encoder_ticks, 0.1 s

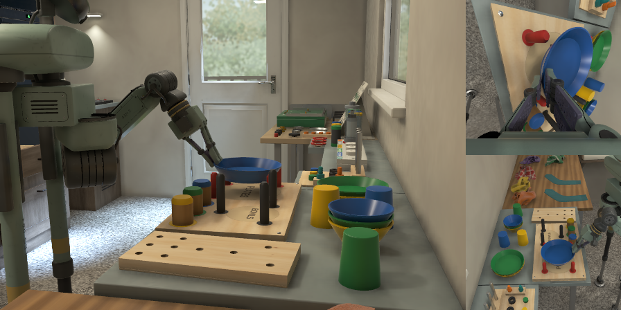R joints -112 76 48 139 -106 -93 77, 509 188 108, 55 -15 -82, 79 -21 57, 6. Torso joints 524. Base. Camera 501 -1107 351, 5 98 -18, 100 -5 -1
778,2918,2593,3632,839,986,2928,6,524,0,0,2048

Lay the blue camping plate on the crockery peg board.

766,2892,2598,3645,851,993,2937,0,524,0,0,2048
